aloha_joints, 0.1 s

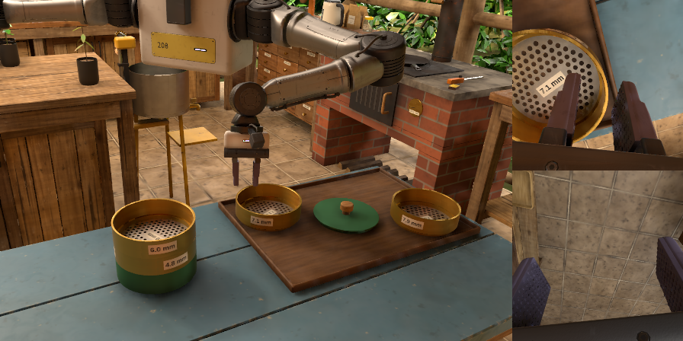R joints 82 60 -72 101 88 -101 -122, 520 -363 261, 2 1 -100, -32 -95 -2, 94. L joints 79 69 -96 123 -120 75 82, 453 354 115, 27 12 -96, 40 -92 0, 30. Torso joints 380. Base. Camera 1329 708 589, -84 -32 -43, -37 93 4
[1.372, 1.213, -1.676, 2.139, -2.094, 1.313, 1.430, 0.32, 1.429, 1.052, -1.249, 1.760, 1.532, -1.757, -2.121, 1.00, 0.380, 0.000, 0.000, 0.000]

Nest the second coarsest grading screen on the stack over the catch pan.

[1.323, 1.185, -1.693, 2.178, -2.162, 1.312, 1.513, 0.32, 1.429, 1.051, -1.249, 1.759, 1.532, -1.757, -2.121, 1.00, 0.380, 0.000, 0.000, 0.000]
